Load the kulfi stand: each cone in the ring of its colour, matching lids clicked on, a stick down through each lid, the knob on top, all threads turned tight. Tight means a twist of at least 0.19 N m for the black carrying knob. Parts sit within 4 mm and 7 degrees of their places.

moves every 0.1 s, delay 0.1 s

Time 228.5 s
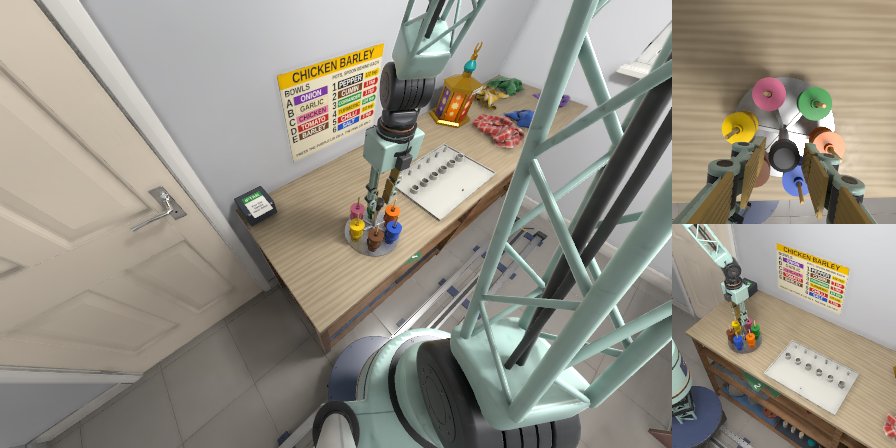C555 R536630368501600500583500556046e544443310

R500500500500459500500
R499500500500459500500
R500500500500459500500
R500500500500459500500
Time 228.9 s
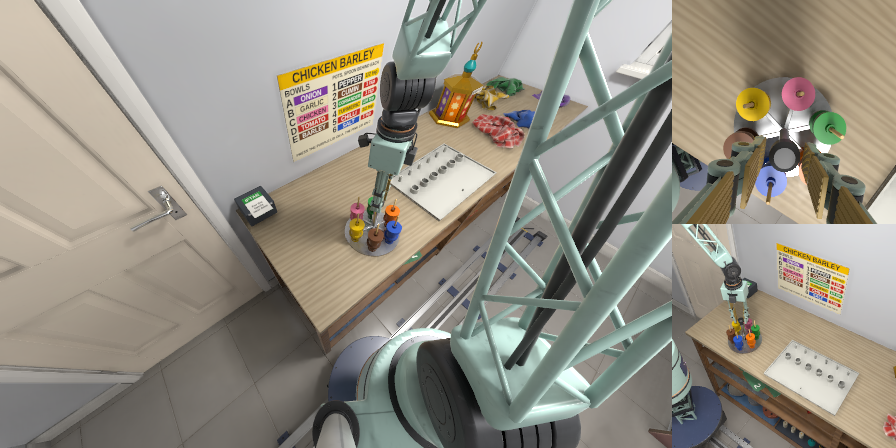C555 R536630368500600500535500594046e544443310

R500500500500460500500
R500500500500459500500
R500500500500459500500
R500500500500459500500
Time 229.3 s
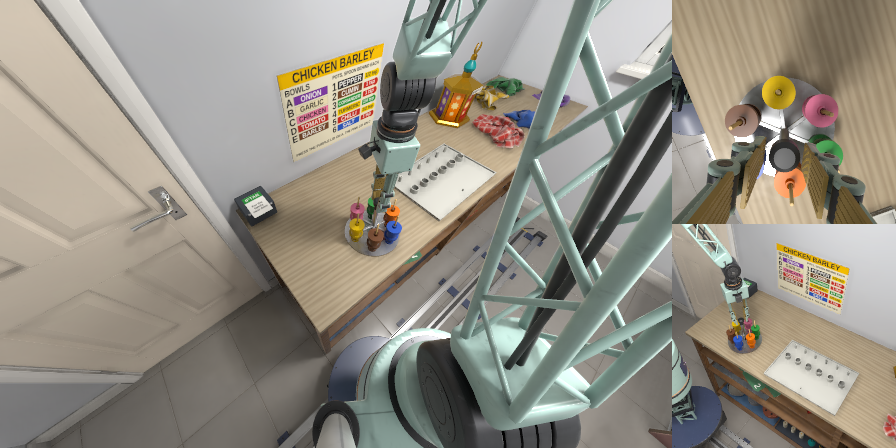C555 R536630368500600500474500597046e544443310

R500500500500459500500
R500500500500460500500
R500500500500473500500
R500500500500489500500
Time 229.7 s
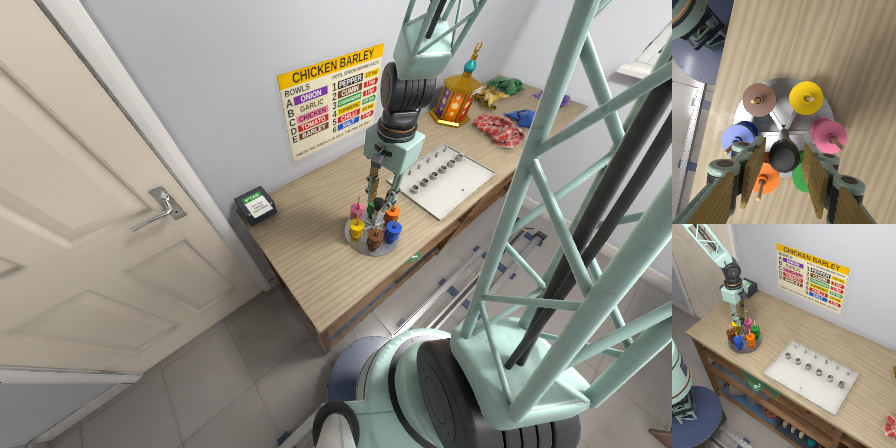C555 R536630368500600500425500566046e544443310

hold
R500500500500501500480
hold
hold
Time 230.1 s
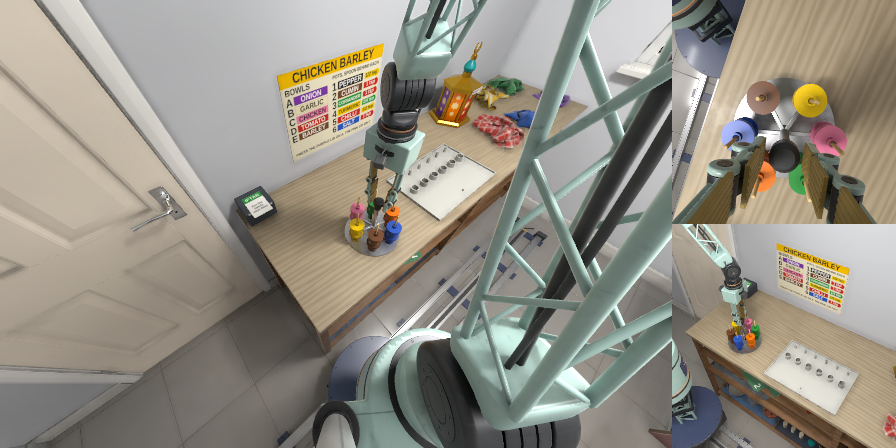C555 R536630368500600500422500563046e544443310

hold
hold
hold
R500500500500501500500
R500501500500514500490
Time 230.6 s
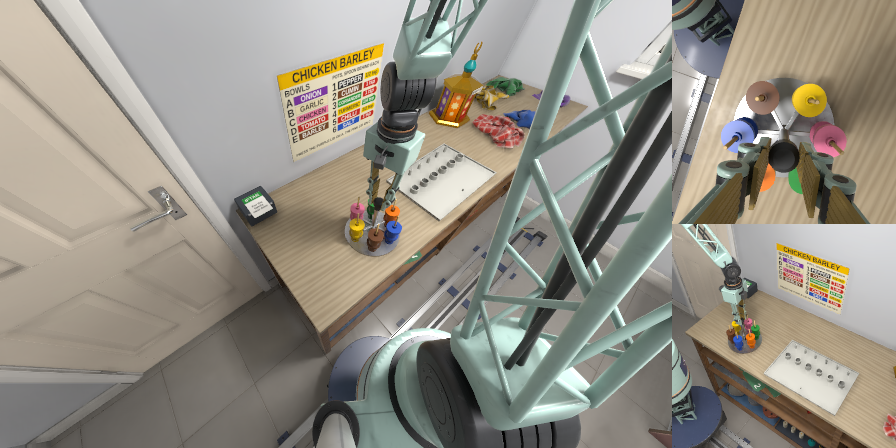C555 R536630368500600500423500563034e544443310

R500501500500530500500
R501502500500539500500
R501502500500541500500
R500502500500542500500
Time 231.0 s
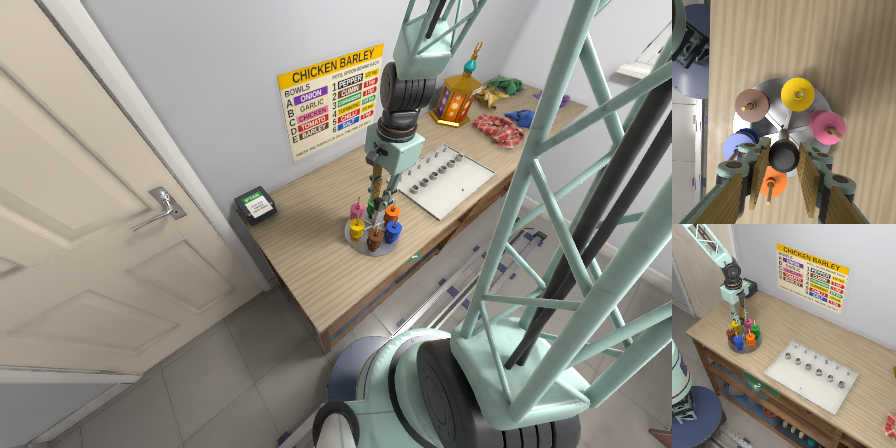C555 R536630369500600500444500583033e544443310

R500502500500542500500
R501502500500542500500
R501502500500541500500
R501502500500542500500
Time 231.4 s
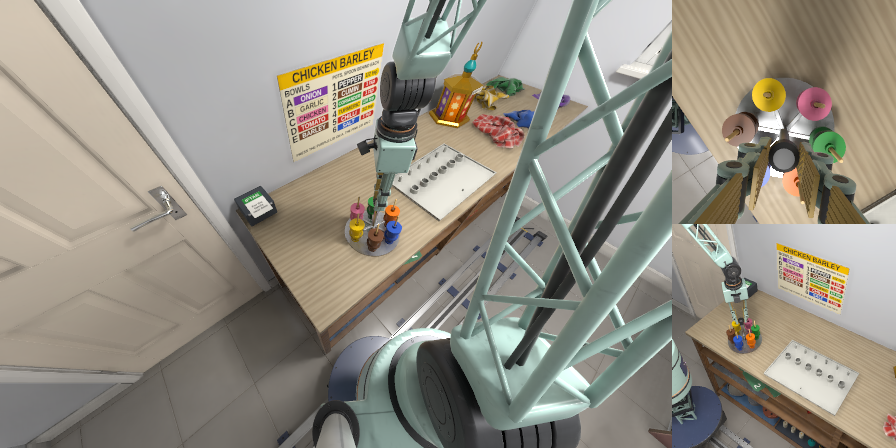C555 R536630369500600500502500600033e544443311

R500502499500542500500
R500502499500542500500
R501502499500541500500
R501502499500541500500
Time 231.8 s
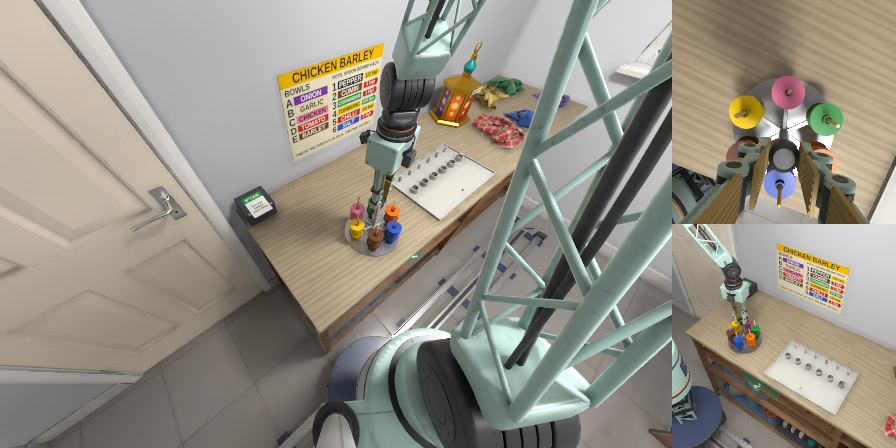C555 R536630369500600500566500575033e544443311

R501502499500542500500
R500502499500542500500
R500502499500542500500
R500502499500542500500
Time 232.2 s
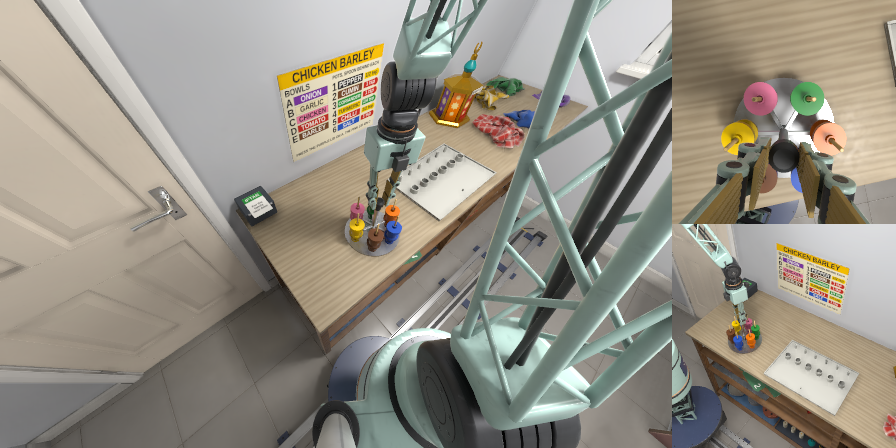C555 R536630369500600500597500523033e544443311

R501502499500542500500
R500502499500541500500
R500502499500541500500
R500502499500542500500
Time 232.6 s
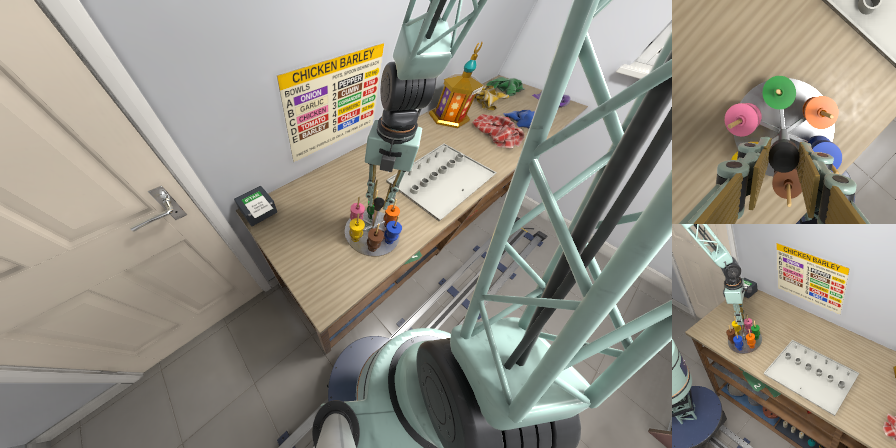C555 R536630369500600500593500462033e544443311

R500502499500542500500
R500502499500542500500
R500502499500542500500
R500502499500541500500
